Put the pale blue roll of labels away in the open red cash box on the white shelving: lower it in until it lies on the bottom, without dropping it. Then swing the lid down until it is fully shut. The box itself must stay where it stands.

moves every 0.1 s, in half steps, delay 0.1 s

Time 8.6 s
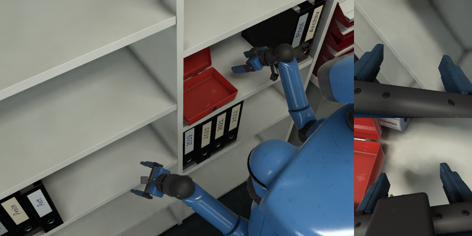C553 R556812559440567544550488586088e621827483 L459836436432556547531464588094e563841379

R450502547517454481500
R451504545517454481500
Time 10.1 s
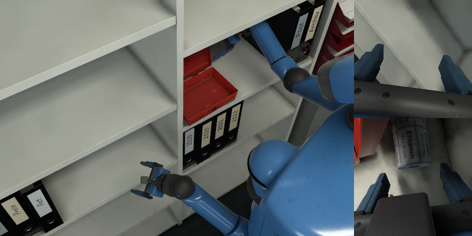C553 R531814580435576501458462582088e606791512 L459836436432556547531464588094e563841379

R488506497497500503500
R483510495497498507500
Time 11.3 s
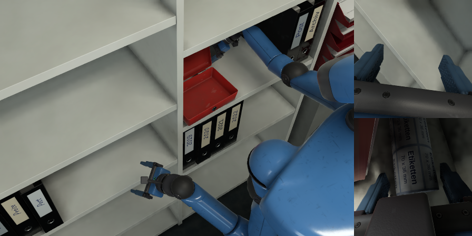C553 R518821577424564491459463583088e603785513 L459836436432556547531464588094e563841379

R500500500500500500460
R500500500500500500460
R500500500500500500460
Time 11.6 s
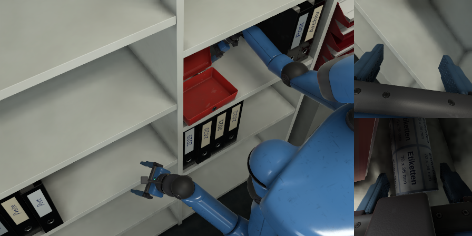C553 R518821577424564491459463583088e603785514 L459836436432556547531464588094e563841379

hold
R502498501500500500460
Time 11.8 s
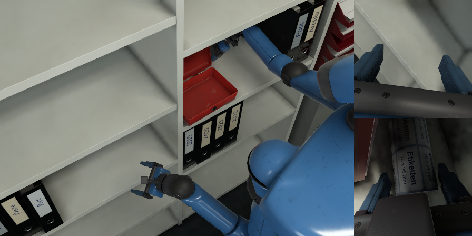C553 R518821577424564491459463583070e603784514 L459836436432556547531464588094e563841379

R503500499500500500490
R501500498500500500490
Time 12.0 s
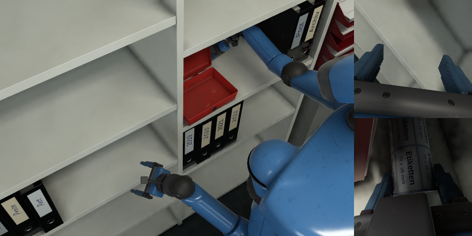C553 R518821577424564491459463583070e603785513 L459836436432556547531464588094e563841379

R501500498500500500490
hold
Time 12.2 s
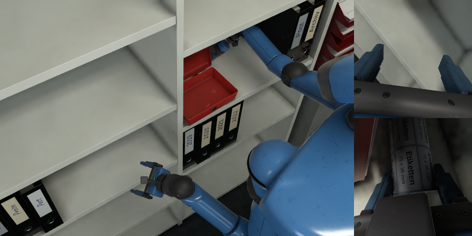C553 R518821577424564491459463583070e603785513 L459836436432556547531464588094e563841379

hold
hold
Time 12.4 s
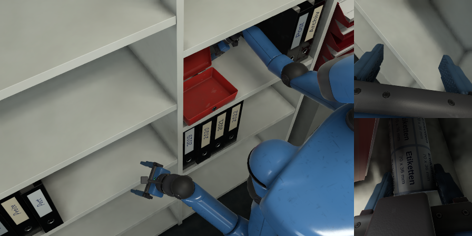C553 R518821577424564491459463583070e603785513 L459836436432556547531464588094e563841379

hold
R506498500500504500500
R514496503500508500500
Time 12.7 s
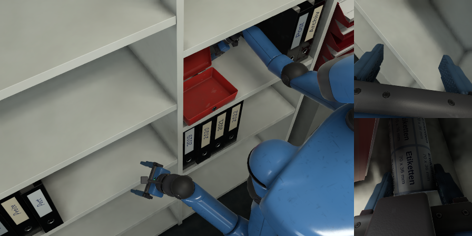C553 R518821577424564492460463584070e604787513 L459836436432556547531464588094e563841379

R526494506500518500500
R534492506500526500500
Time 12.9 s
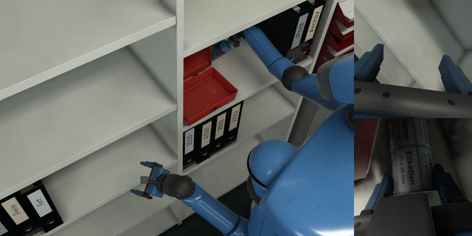C553 R520821577424564494463463585070e605789512 L459836436432556547531464588094e563841379

R544494503500530500500
R550494499502532501500
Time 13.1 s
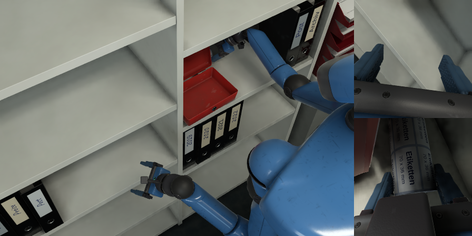C553 R526821578424565506475463590070e609801507 L459836436432556547531464588094e563841379

R554496494502532501500
R554494490499530502500
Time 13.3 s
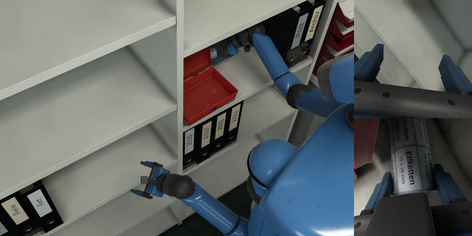C553 R532821578425565516487462592070e612809502 L459836436432556547531464588094e563841379

R555494488499528502500
R554496485500528500500
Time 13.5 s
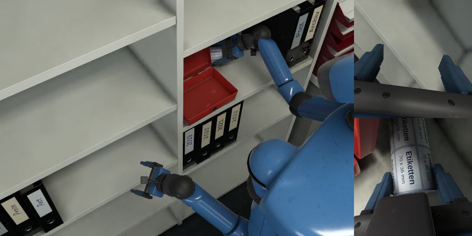C553 R537821577427565522495463593070e614812500 L459836436432556547531464588094e563841379

R553496483500526500500
R551496480500524500500
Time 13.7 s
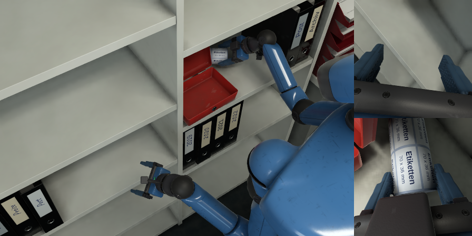C553 R544820574431565532508463593070e618820493 L459836436432556547531464588094e563841379

R552498478500524500500
R552498478500524500500
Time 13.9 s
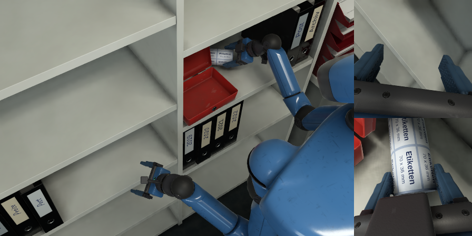C553 R550820572434565538517463591070e621824489 L459836436432556547531464588094e563841379

R548500479500520500500
R541502480500516500500
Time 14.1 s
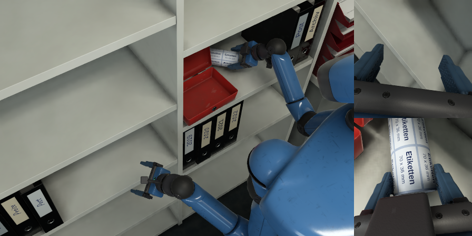C553 R554820570437565543523463590070e622825487 L459836436432556547531464588094e563841379

R530502484500512500500
R519502491501508498500
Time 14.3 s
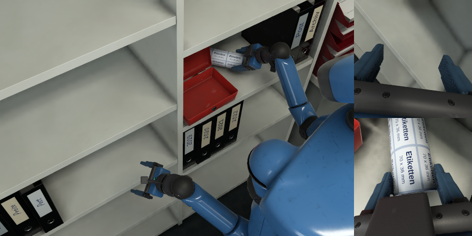C553 R559821568439564547529463588070e625829482 L459836436432556547531464588094e563841379

hold
R501500498500502500521
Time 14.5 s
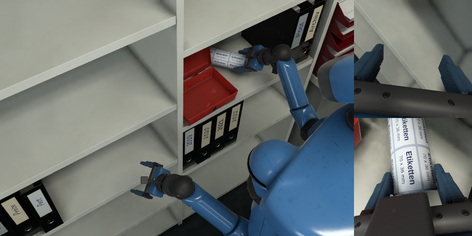C553 R560821567440564548530463588070e625829481 L459836436432556547531464588094e563841379

R500498500500500500500
hold
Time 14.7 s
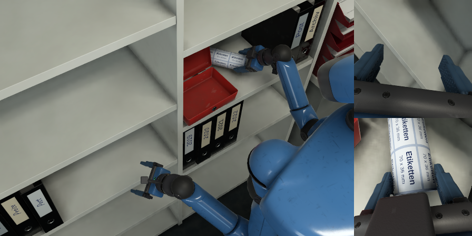C553 R560821567440564548531463588070e625830481 L459836436432556547531464588094e563841379

hold
hold
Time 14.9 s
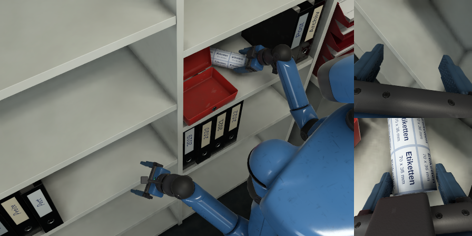C553 R560821567440564548530463588082e625829481 L459836436432556547531464588094e563841379

hold
hold
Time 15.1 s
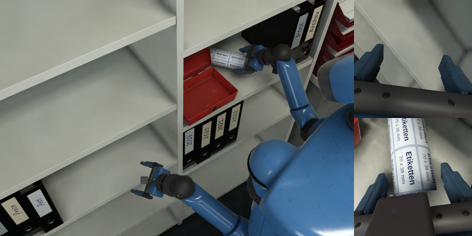C553 R560821567440564548530463588091e625829481 L459836436432556547531464588094e563841379

hold
R493500501
R483500504499500502500
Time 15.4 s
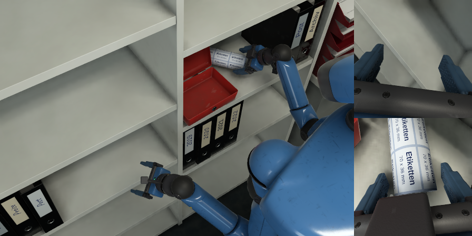C553 R559821568440564548530463588091e625829481 L459836436432556547531464588094e563841379

R470500509
R462500513499500502500
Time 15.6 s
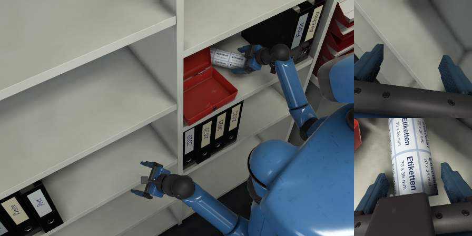C553 R556821568440564548530463588091e623828482 L459836436432556547531464588094e563841379

R457500515498500504500
R455500514
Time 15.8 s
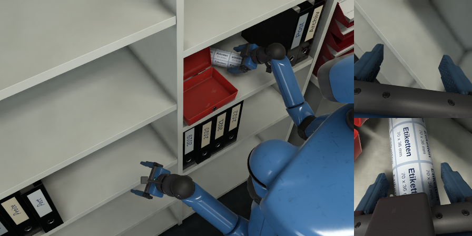C553 R551821570439564547531464588091e621827484 L459836436432556547531464588094e563841379

R458500513498500504500
R460498512
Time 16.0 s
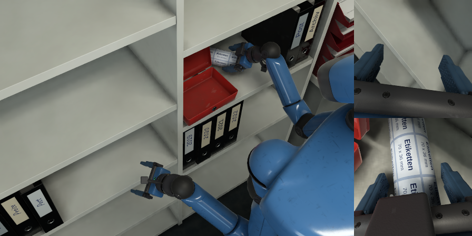C553 R548821571439563547531465588091e620826485 L459836436432556547531464588094e563841379

R469498511499500502500
R480498507
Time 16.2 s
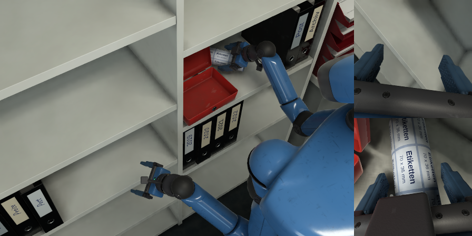C553 R543821573438563547531465588091e617823487 L459836436432556547531464588094e563841379

R490500502
hold
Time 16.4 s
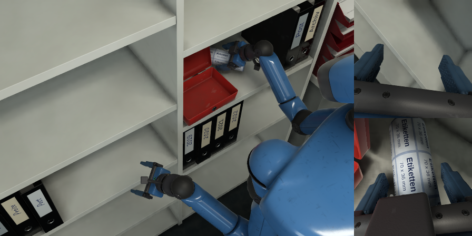C553 R542821574438563547531466588091e616823487 L459836436432556547531464588094e563841379

hold
R501498498500500500460
R500498500500500500460
R500500500500500500460
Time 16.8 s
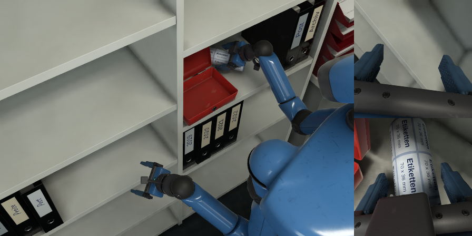C553 R542821573438563547531466588091e616823487 L459836436432556547531464588094e563841379

hold
R500500500500500500460
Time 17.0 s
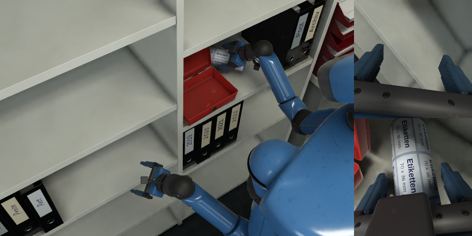C553 R542821573438563547531466588079e616823487 L459836436432556547531464588094e563841379

R500498500500500500460
R501500498500500500490
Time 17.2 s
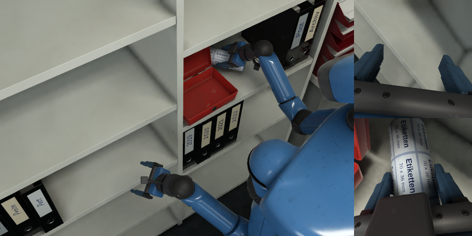C553 R542821574438563547532465588070e616823487 L459836436432556547531464588094e563841379

R501500498500500500490
R501500498498500499490
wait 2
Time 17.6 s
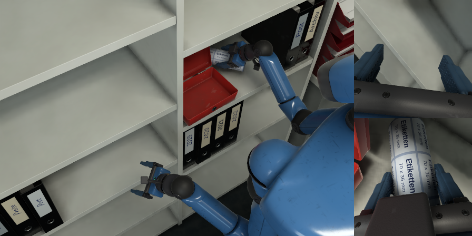C553 R542821574438563547532466588070e616823487 L459836436432556547531464588094e563841379

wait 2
R500494500
R504486502
R515476511
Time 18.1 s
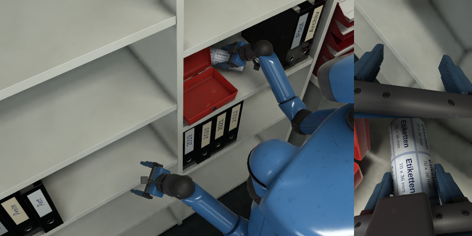C553 R542821573438564546531466589070e616822488 L459836436432556547531464588094e563841379

R527464518
R523442512501500503500
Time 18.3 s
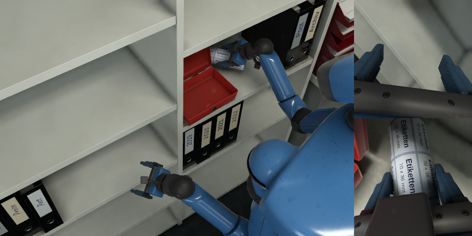C553 R543820575438564546531466589070e616822489 L459836436432556547531464588094e563841379

R511422505
R501416498504500502500
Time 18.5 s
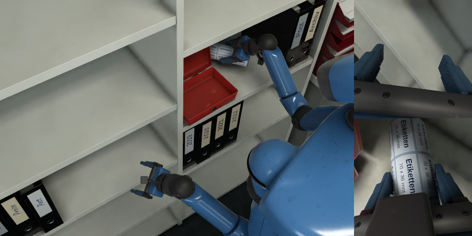C553 R546812576438563546532467589070e616819493 L459836437432556547531464588094e563841379

R501418498506500502500
R508426497514500508500
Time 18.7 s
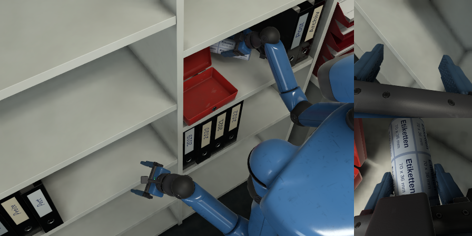C553 R546805576438563546532466589070e615817494 L459836436432556547531464588094e563841379

R515432495525500517500
R519440495531500519500
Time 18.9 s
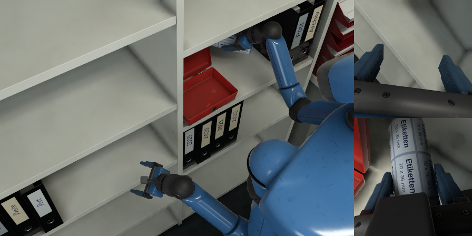C553 R547796576435557551533461586070e615817495 L459836436432556547531464588094e563841379

R519444495532498517500
R516444492532496517500
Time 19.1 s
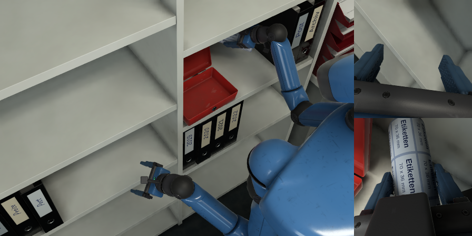C553 R549789576431546557536453581070e617820492 L459836436432556547531464588094e563841379

R514442488532494517500
R511442483530492517500
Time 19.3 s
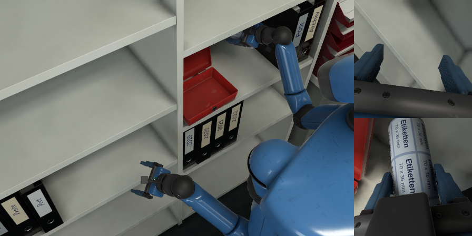C553 R550785575429537560537448577070e619821491 L459836436432556547531464588094e563841379

R509442478529488514500
R503448471527482509500
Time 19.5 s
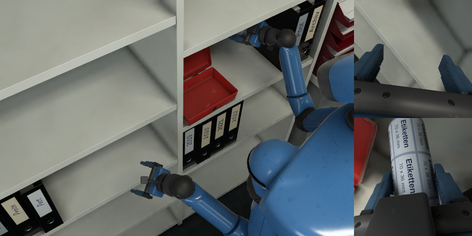C553 R552778573424523561538440571070e621824489 L459836436432556547531464588094e563841379

R495454465524476504500
R487468462519472497500
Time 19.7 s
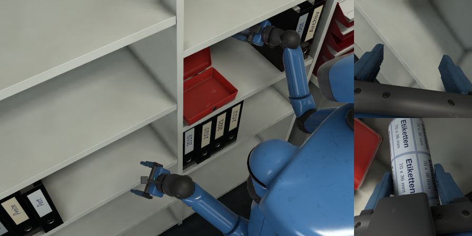C553 R552772569419515556534434567070e623824490 L459836436432556547531464588094e563841379

R482478460514468493500
R477490460509468489500
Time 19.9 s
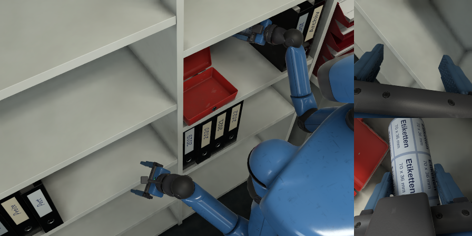C553 R550769565413514547525429566070e623822492 L459836436432556547531464588094e563841379

R476502460504470484500
R472512458501470483500
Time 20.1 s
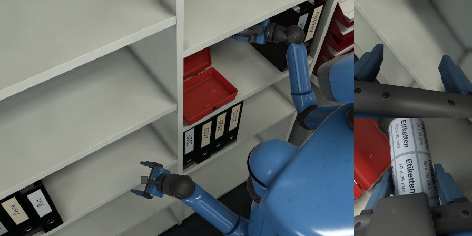C553 R548769562409516539516427567070e622821493 L459836436432556547531464588094e563841379

R467518458499470482500
R464526457498472480500
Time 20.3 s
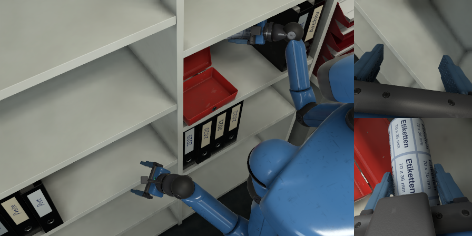C553 R544771556406524526500426568070e620818496 L459836436432556547531464588094e563841379

R461534454496474479500
R459540453492476477500
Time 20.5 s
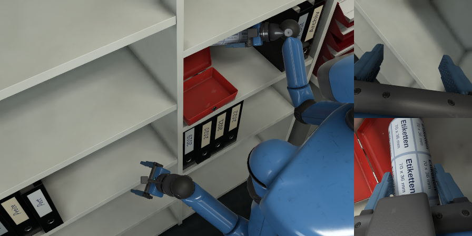C553 R540775552407532515486428568070e617816496 L459836436432556547531464588094e563841379

R456544449486478477500
R456546445484480476500
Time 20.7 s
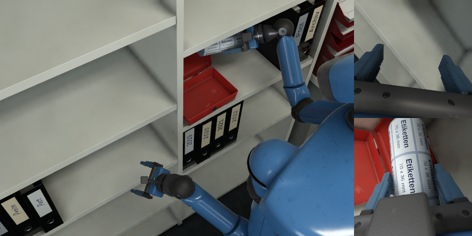C553 R535780546409541506474433569070e614815497 L459836436432556547531464588094e563841379

R457548441481482477500
R456552434479486478500
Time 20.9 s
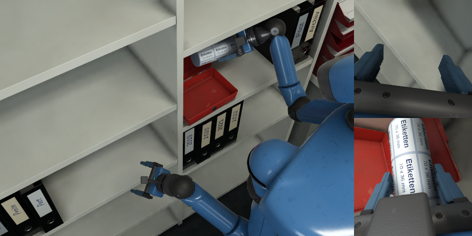C553 R531784542412548498465438570070e612814496 L459836436432556547531464588094e563841379

R456554428479488478500
R461550428480490481500
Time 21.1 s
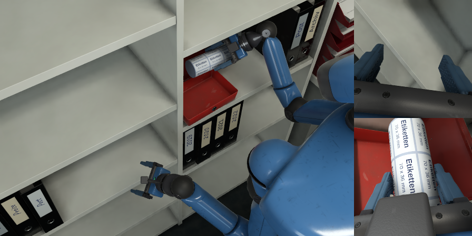C553 R526790535417555489456448573070e608814494 L459836436432556547531464588094e563841379

R467544434483494484500
R479532452488496488500
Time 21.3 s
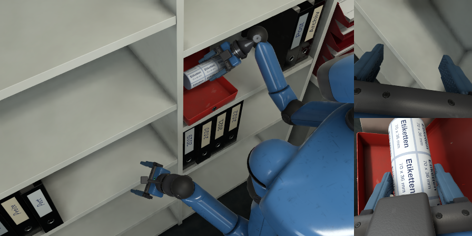C553 R520798525423561480448460575070e604815490 L459836436432556547531464588094e563841379

R488516471492498494500
R495504487
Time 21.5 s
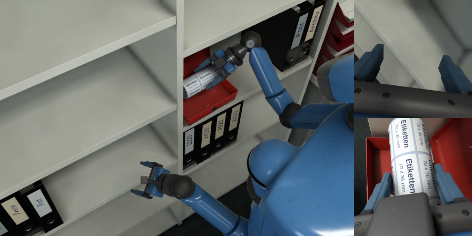C553 R517801520426563476446465576070e603815488 L459836436432556547531464588094e563841379

hold
R503496499
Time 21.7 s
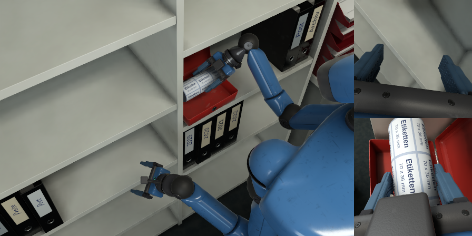C553 R517802519426563476445466577070e603815488 L459836436432556547531464588094e563841379

hold
hold
hold
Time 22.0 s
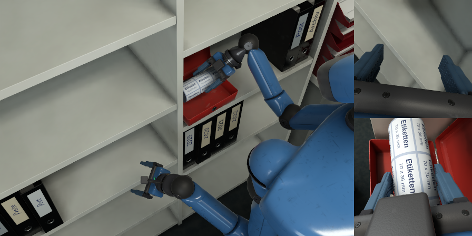C553 R517802519426563476445466577070e603815488 L459836436432556547531464588094e563841379

hold
R503494499
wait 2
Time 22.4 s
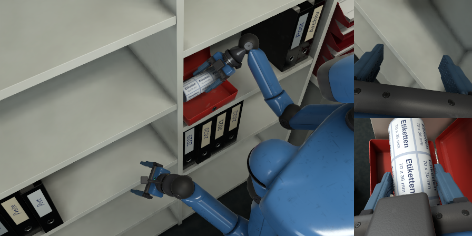C553 R517802519426563476445466577070e603815488 L459836436432556547531464588094e563841379

hold
R500504500
R500514500
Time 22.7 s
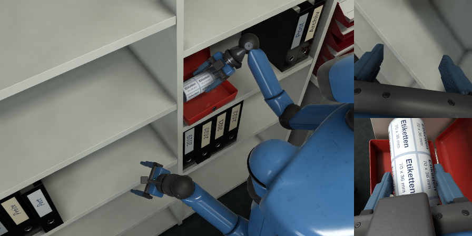C553 R517802519426563476446466576070e603815488 L459836436432556547531464588094e563841379

R503528499
R503538499
